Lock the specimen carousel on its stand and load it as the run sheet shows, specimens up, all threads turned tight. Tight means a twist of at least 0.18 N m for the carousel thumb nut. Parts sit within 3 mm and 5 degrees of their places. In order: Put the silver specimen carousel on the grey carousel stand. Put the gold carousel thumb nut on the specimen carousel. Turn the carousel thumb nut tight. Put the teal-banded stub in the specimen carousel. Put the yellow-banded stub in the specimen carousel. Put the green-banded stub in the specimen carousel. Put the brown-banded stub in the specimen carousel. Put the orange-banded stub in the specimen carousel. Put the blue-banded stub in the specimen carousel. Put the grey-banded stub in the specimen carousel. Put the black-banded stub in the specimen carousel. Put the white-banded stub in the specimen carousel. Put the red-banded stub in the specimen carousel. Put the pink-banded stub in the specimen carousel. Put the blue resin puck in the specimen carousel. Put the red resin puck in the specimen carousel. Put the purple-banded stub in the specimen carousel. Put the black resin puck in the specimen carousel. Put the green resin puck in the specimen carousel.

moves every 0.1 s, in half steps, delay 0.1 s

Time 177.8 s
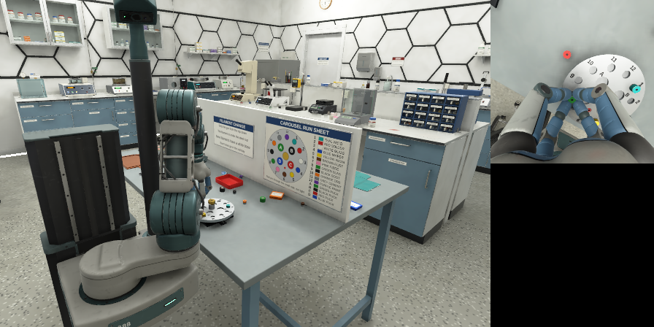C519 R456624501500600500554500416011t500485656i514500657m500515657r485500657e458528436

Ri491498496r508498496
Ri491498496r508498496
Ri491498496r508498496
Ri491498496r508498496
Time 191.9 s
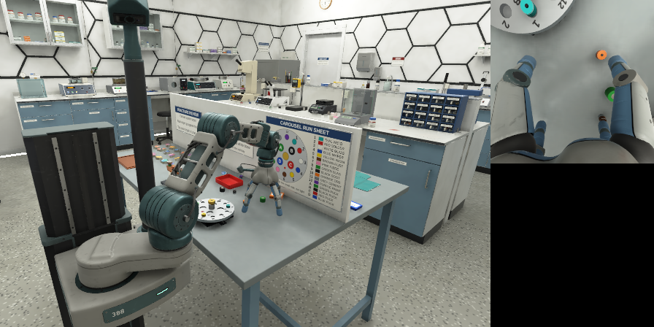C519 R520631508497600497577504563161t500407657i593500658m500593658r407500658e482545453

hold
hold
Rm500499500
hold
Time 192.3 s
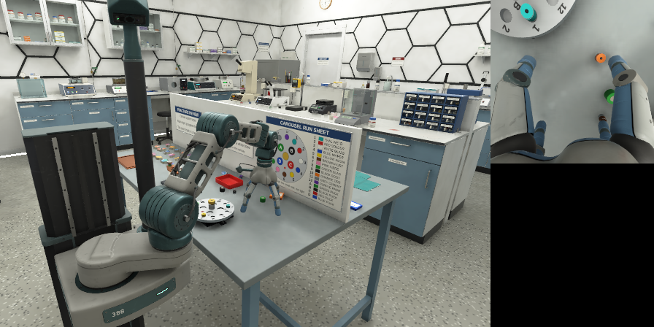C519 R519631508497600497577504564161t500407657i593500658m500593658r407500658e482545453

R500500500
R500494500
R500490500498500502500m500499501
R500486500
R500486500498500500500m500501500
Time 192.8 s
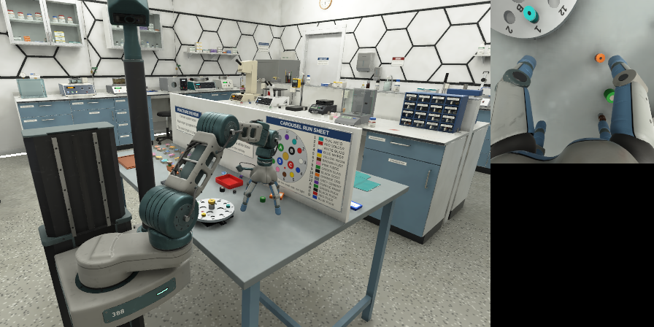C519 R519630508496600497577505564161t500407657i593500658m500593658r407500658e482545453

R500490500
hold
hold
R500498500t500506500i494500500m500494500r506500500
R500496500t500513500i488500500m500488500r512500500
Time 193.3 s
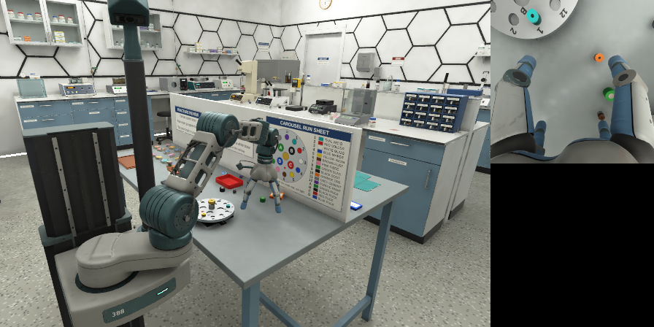C519 R519628508496600496577506563161t500407657i593500658m500593658r407500658e482544453

R500492500t500512500i489500500r512500500
R500488498502500498500t500512500i489500499m500490499r511500499
R500486500504500497500t500512500i489500499m500490499r511500499
R500484498504500497500t500512500i489500500m500489500r511500500
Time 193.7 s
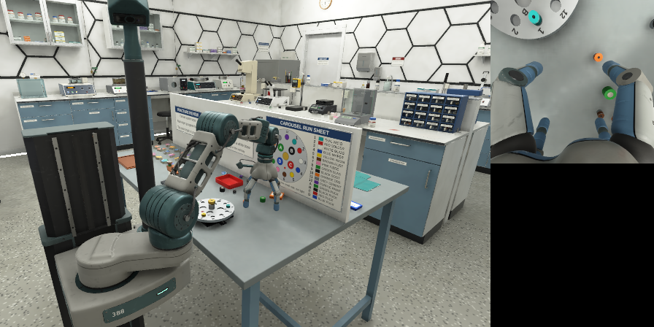C519 R519626508496600496577505564140t500422658i580500658m500581658r420500658e481544453

R500482500t500512500i488500500m500488500r512500500
R500482500502502498500t500512500i488500500m500488500r513500500
R500484500504502497500t500512500i488500500m500489500r512500500
R500486500504500497500t500512500i488500500m500488500r512500500
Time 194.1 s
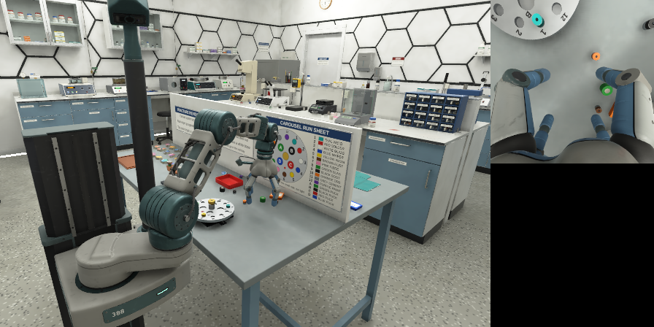C519 R519623508498600498577503563114t500436658i568500658m500569658r432500657e480542451

R500490500t500512500i488500500m500488500r512500500
Rt500512500i488500500m500488500r512500500
Rt500512500i488500500m500488500r512500500
Rt500512500i488500500m500488500r512500500
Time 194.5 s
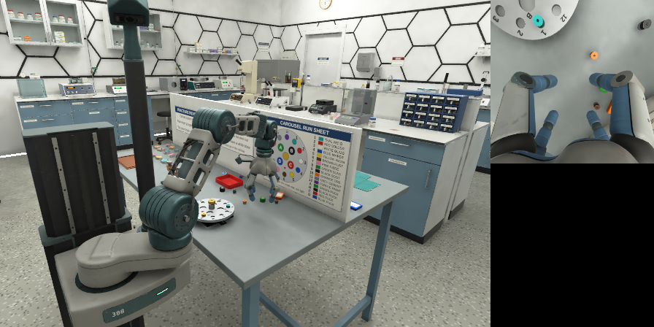C519 R519621508499600500578501563081t500453658i552500658m500553658r449500657e479541450

Rt500512500i488500500m500487500r512500500
Rt500512500i488500500m500487500r512500500
Rt500513500i488500500m500487500r512500500
Rt500511500i488500500m500487500r512500500
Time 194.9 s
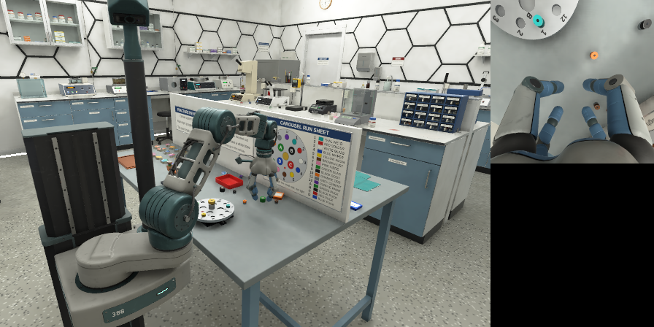C519 R519621508499600500578501563050t500469658i537500658m500538658r463500658e480541450

Rt500506500i487500500m500487500r512500500
R503494504500502498500t500503499i497500499m500497499r503500499
R510486509t500506498i493500497m500493497r507500497
R526484524500508500500t500502499i498500499m500497499r502500499
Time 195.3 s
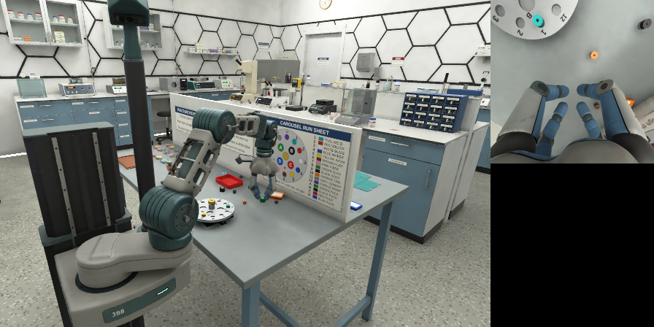C519 R519621508499600500578501563027t500479658i525500658m500525658r475500658e479541450

R548490545500514500500t500503499i493500498m500493498r506500498
R562498559500518500500t500503498i492500497m500492497r508500497
R565500562500520498500i493500498r507500498
R553500548500516498500t500498501i503500502m500503502r497500502
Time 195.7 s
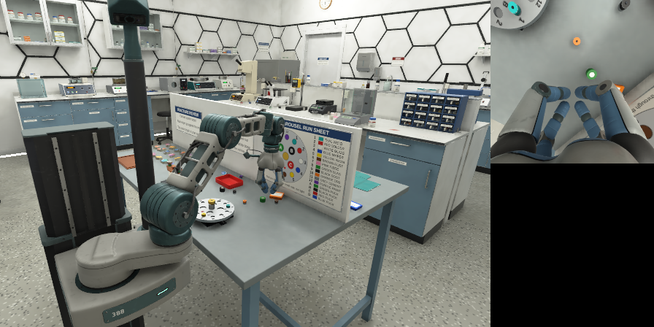C519 R528618517499600500583501556016t500483656i518500655m500518655r481500655e484549460

R532502531500510498500t500500501i501500501m500501501r498500501
R514502514t500502500i498500499m500497499r502500499
Rt500499501i501500501m500501501r499500501
R500500500t500501499i497500499m500497499r504500499
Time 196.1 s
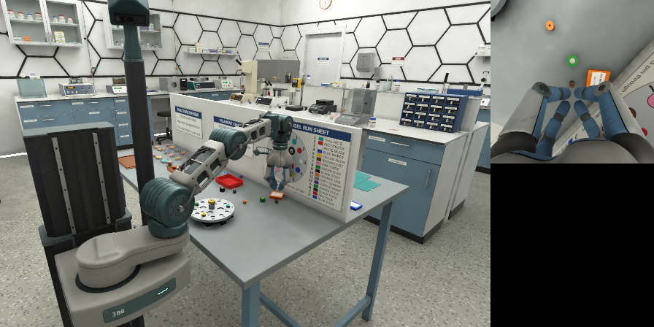C519 R536618524500600499587501549015t500483656i518500655m500518655r482500655e488560471

Rt500496502i503500503m500504503r497500503
Ri503500502
hold
hold
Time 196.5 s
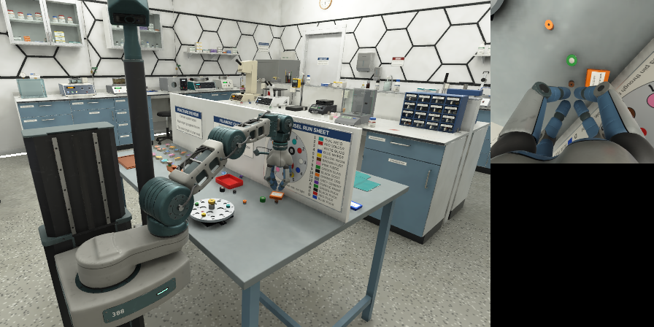C519 R536618524500600499587500549018t500482657i518500657m500518657r482500657e487559472

R498506498t500499500r499500500
R498514498
R497532496502500502500
R498550498
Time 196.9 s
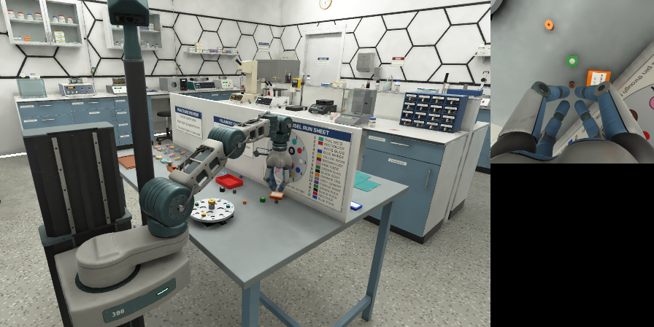C519 R536620524501600499587500549020t500480658i520500657m500519658r480500657e487559471

R500558498
R498556500
R498540500
R502522498
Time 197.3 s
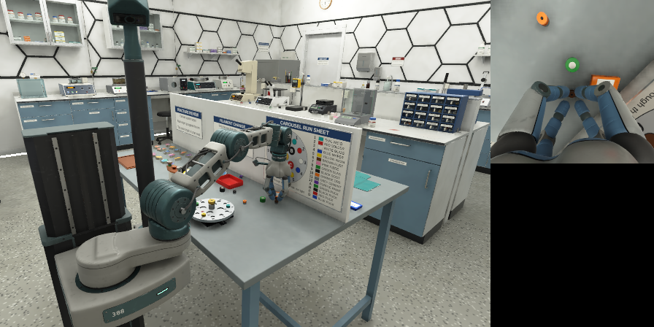C519 R536631524500600500587500549021t500480658i520500657m500519658r480500657e489561469

R500508500
hold
hold
Rt500505500i496500500m500495500r505500500
hold
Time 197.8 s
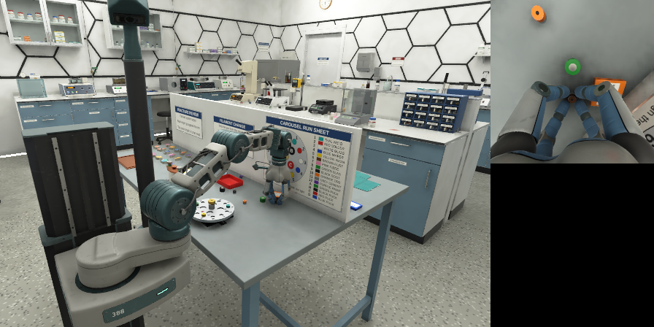C519 R536634524500600500587500549021t500480658i520500657m500519658r480500657e490561468

Rt500505500i495500500m500494500r505500500
Rt500506500i495500500m500494500r505500500
Rt500500499i495500500m500499499r500500499
Rt500503498i496500498m500494497r505500498
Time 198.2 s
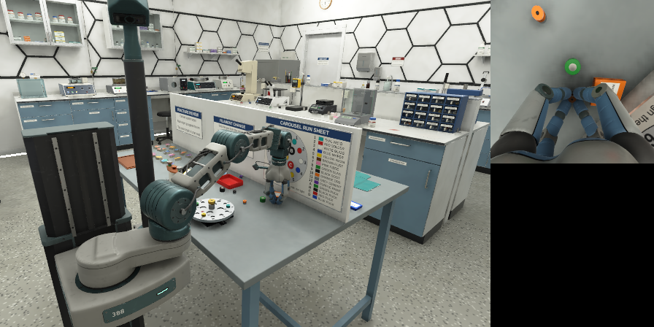C519 R536634524500600500587500549012t500484658i516500658m500515658r484500658e490561468

Rt500507496i492500495m500489494r510500495
Rt500506497i493500496m500490495r509500496
Ri493500496
hold
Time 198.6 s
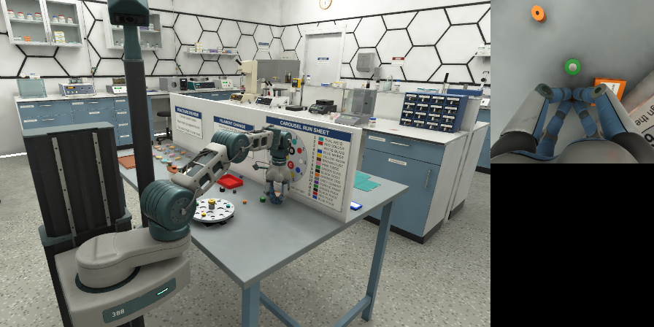C519 R536634524500600500587500549010t500485657i515500657m500515658r485500658e490561468

hold
R500494500t500506497
R500484500r509500495
R500462500m500490495
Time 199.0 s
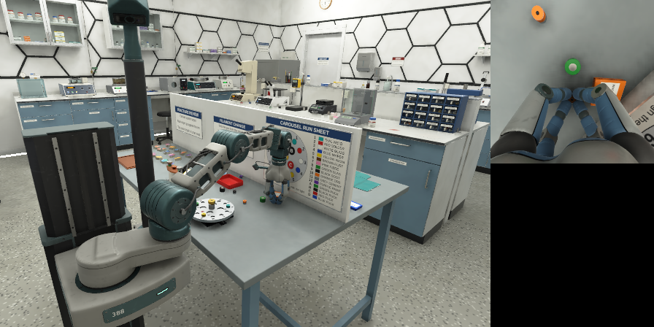C519 R536634524500600500587500549010t500485657i515500657m500515658r485500658e490561468

R496438499i492500496
R485420492500504500500
R469410483500506500500
R440418467498510500500
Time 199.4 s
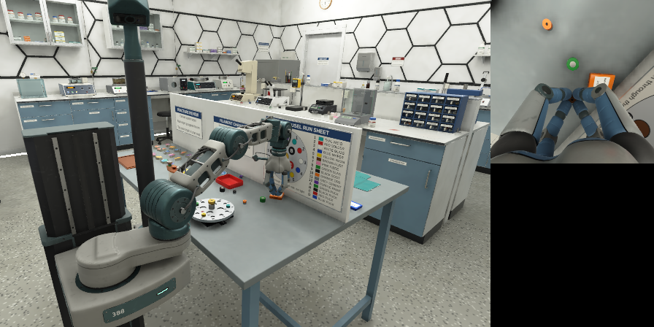C519 R535622523500600501588500548010t500485657i515500657m500514658r485500657e488557468

R414436456498514500500
R396460448500518500500
R389482443500520500500
R387496442498520502500e435434424
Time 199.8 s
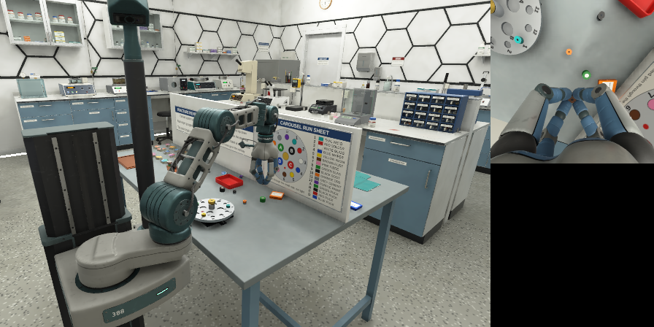C519 R518608515501600501592499539010t500485657i515500657m500514658r485500657e477540455

R385500444498520502500
R383500444498520502500
R385500442500520502500
R387502442500520502500
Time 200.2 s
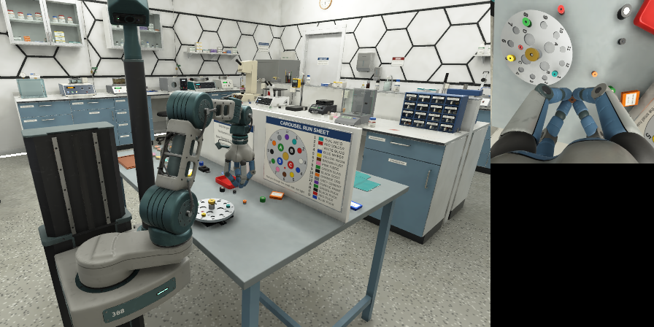C519 R494608503501600500597499525010t500485657i515500657m500514658r485500657e463528439

R387510444498520502500
R390528447498518502500
R398550450498518502500
R422566460498514502500
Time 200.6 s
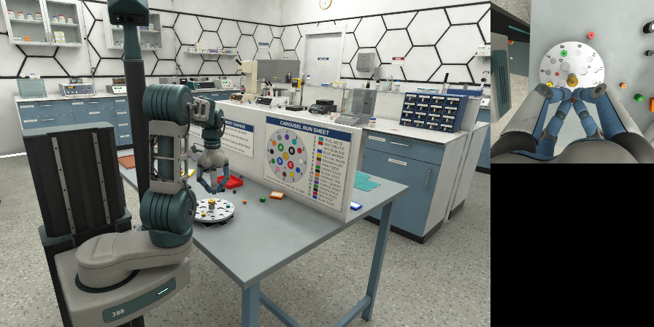C519 R470610492501600501599499512010t500485657i515500657m500514658r485500657e455524424

R447568474500508502500
R472552488500504502500
R489530496
hold
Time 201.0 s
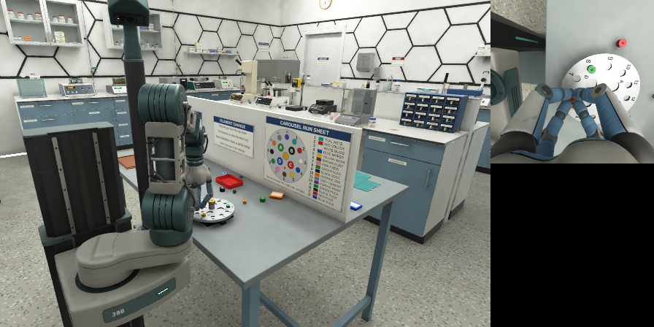C519 R458623486501600500600499504010t500485657i515500657m500514658r485500657e453523422

hold
hold
R500500500
hold
hold
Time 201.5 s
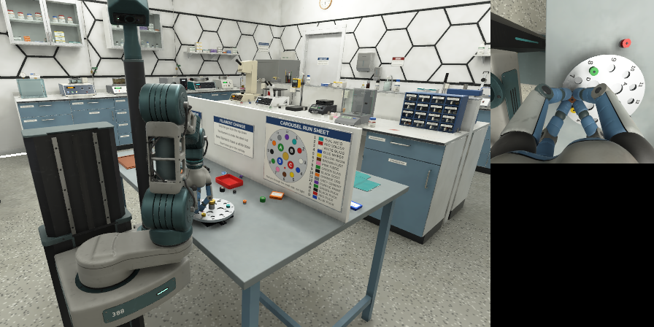C519 R458625485500600500600500504010t500485657i515500657m500514658r485500657e453523423

R500502498
R502504498
R502508498
R502510498
R500510500
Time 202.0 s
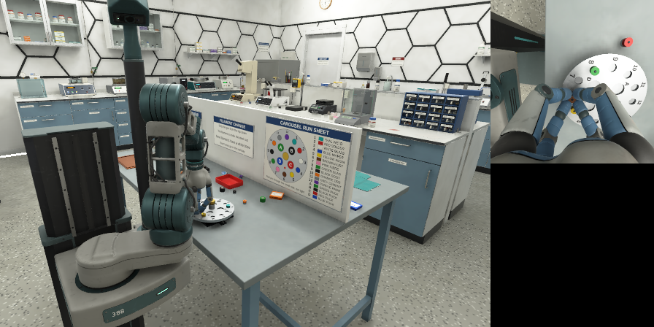C519 R458626485500600500600500504010t500485657i515500657m500514658r485500657e453523423

R500508500t500505498m499489494
R500508500
R500500500
hold
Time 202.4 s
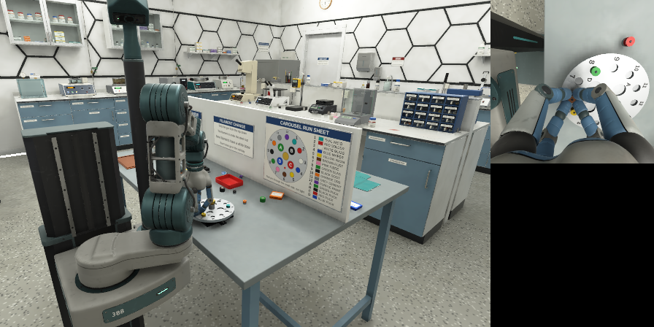C519 R458627485500600500600500504010t500485657i515500657m500514657r485500657e453523424

hold
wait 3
Rt500503499i496500498m500495498r504500498
Rt500501500i499500500m500501500r501500500
R498500500t500498500i502500500m500502500r498500500
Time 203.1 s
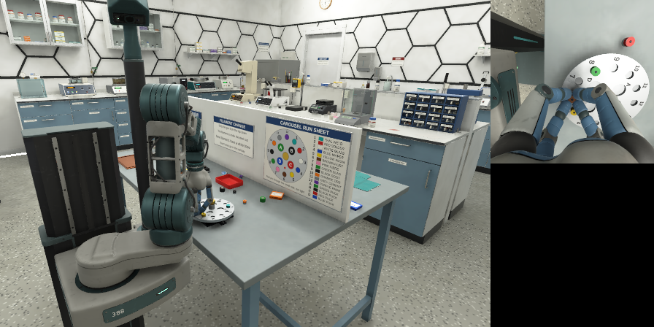C519 R458627485500600500600500504010t500485657i515500657m500514657r485500657e453523424

Rt500496500i504500500m500504500r496500500
Rt500496500
Rt500497500
Rt500498500
